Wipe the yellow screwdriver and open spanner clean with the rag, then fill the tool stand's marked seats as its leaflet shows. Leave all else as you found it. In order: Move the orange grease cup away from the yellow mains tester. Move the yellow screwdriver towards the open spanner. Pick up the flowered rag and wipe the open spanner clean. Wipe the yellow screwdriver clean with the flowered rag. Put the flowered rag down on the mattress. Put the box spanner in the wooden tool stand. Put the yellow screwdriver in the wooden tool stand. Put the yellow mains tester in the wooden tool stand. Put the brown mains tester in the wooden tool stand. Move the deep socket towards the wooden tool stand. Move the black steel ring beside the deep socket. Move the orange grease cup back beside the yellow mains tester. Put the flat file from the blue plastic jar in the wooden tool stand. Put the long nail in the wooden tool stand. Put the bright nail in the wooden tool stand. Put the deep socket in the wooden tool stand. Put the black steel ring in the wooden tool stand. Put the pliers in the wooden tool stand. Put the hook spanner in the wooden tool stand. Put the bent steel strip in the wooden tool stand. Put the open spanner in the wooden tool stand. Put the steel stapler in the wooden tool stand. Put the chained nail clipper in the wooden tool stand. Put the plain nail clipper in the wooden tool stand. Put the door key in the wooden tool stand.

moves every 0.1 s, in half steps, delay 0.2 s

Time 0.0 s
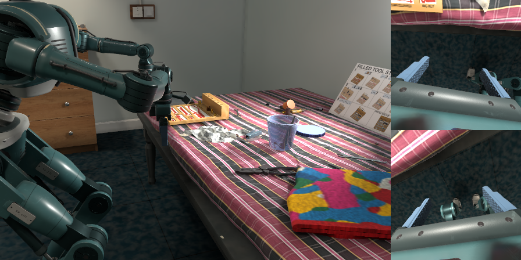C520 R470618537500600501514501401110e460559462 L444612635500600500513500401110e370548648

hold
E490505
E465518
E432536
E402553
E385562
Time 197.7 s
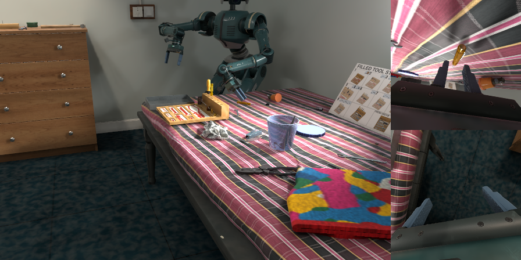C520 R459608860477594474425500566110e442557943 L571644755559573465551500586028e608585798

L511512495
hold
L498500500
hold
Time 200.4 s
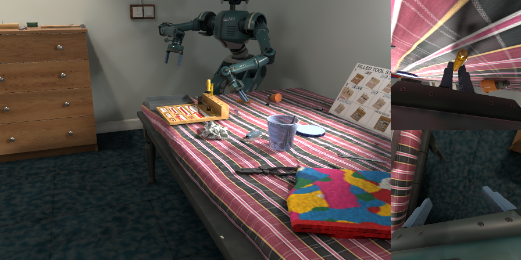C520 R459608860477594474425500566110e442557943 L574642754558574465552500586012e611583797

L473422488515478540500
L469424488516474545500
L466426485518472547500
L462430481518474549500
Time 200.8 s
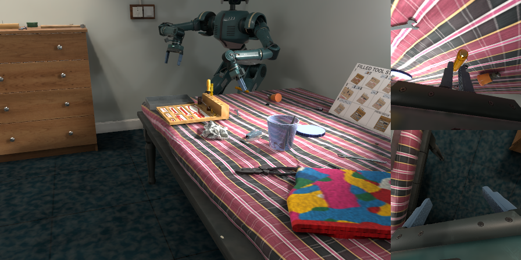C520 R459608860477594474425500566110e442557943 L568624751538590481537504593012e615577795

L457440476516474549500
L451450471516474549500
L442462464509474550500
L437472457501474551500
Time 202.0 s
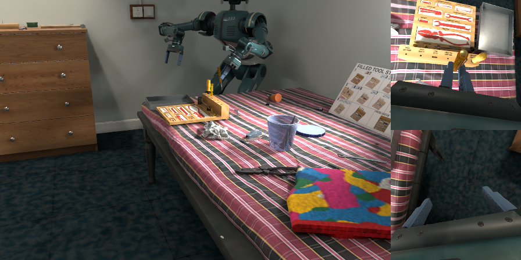C520 R459608860477594474425500566110e442557943 L529605724439578486477500597012e603577794

L487526488
L497510495498498502500
hold
hold
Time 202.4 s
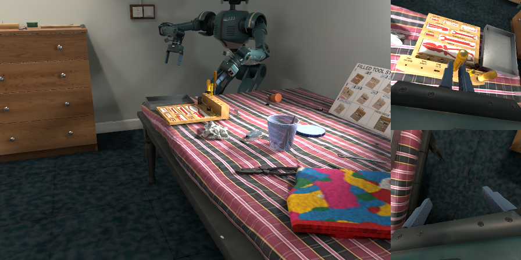C520 R459608860477594474425500566110e442557943 L524609718430568477469500595012e599581796

L500510500
L498516500500502498500
L498512500
hold
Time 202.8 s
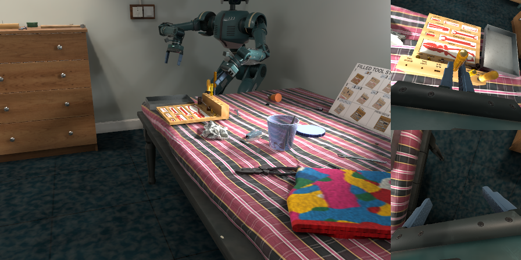C520 R459608860477594474425500566110e442557943 L524611718431569478469500595012e599581796

hold
hold
L500506498
L500510498
L500510500
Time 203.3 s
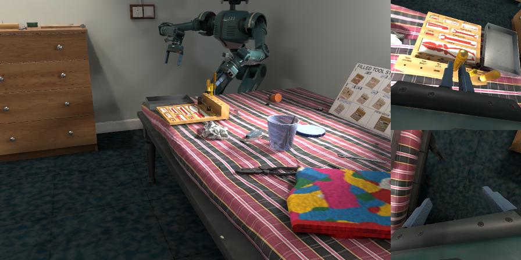C520 R459608860477594474425500566110e442557943 L524612718431569478470501595012e598581796

L502512500
L500512500
L500512500
L500510500
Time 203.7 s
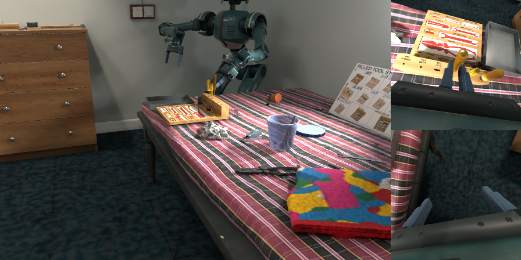C520 R459608860477594474425500566110e442557943 L524615718431569478470500595012e598581796

L500510500
L500512500
L500512500
L500512500
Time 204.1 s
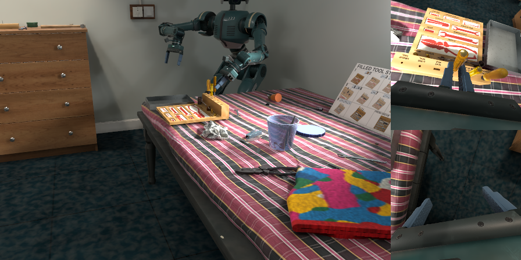C520 R459608860477594474425500566110e442557943 L524617718431569478470500595012e598582796

L500512500
L500512500
L500512500
L500512500
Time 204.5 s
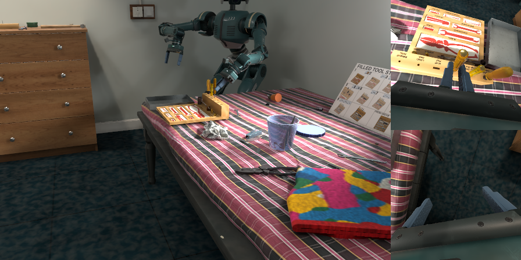C520 R459608860477594474425500566110e442557943 L524620718431569478470501595012e597583797

L500510500
L500510500
L500512500
L500512500
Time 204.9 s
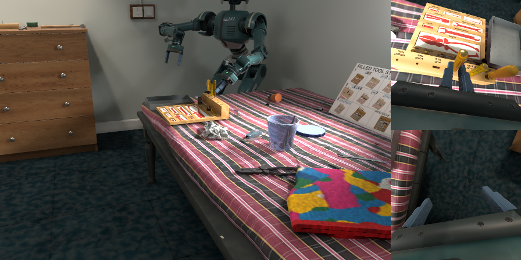C520 R459608860477594474425500566110e442557943 L524622718431569478470500595012e596583797

L500510500
L500510500
L500512500
L500512500
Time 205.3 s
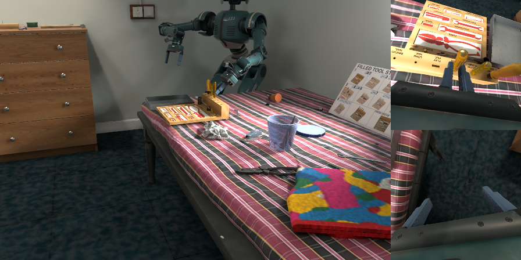C520 R459608860477594474425500566110e442557943 L524624718431569478470500595012e596583797

L500500500
hold
hold
hold
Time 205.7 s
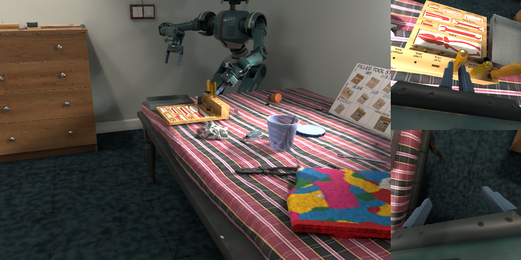C520 R459608860477594474425500566110e442557943 L524624718431569478470500595012e596583797

hold
hold
L500500500498500500512
hold
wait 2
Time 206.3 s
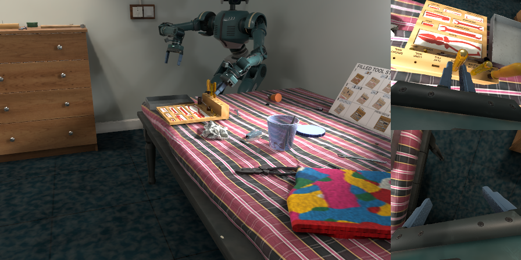C520 R459608860477594474425500566110e442557943 L524625718431569477470501595024e596584798

hold
L500500500
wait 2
L513476506
L531450510
L551440511503504494500
L567446513504508488505
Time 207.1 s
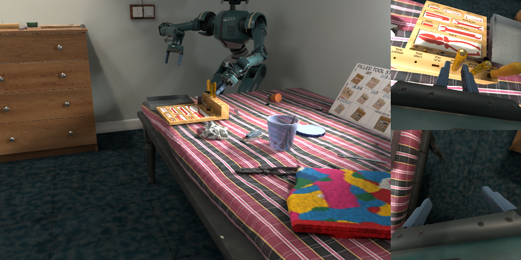C520 R459608860477594474425500566110e442557943 L526621719431569477470501595024e601585798

L593468517503514476500
L616492520505522466509
L629504517501524462500
L631506516497524459513
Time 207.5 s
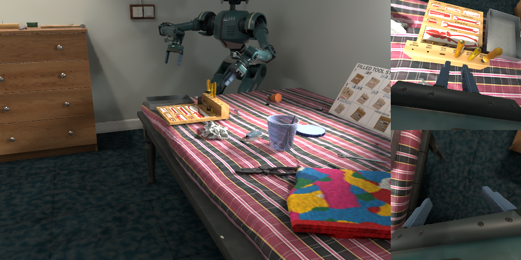C520 R459608860477594474425500566110e442557943 L543612722439578483477503597024e614581796

L631506516495524459500
L633506516495524459507
L633506516495524459500
L633504514495522459504
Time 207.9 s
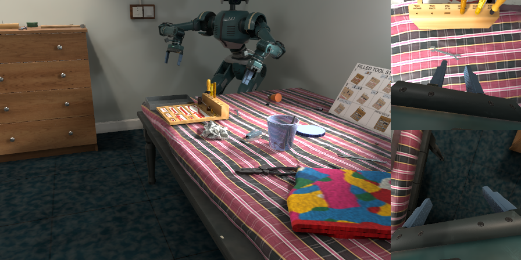C520 R459608860477594474425500566110e442557943 L572613726463592490497509599041e628575797

L631502514495522459500
L631500514495522459504
L631500514495522459500
L632500512495522459503
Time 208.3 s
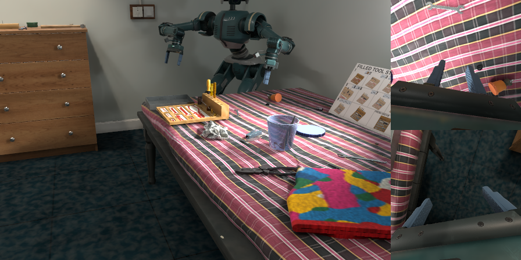C520 R459608860477594474425500566110e442557943 L601614729491599490517511598049e643568801

L630498512495524461500
L628500511495524461504
L620510510493522461500
L610526507491522460504
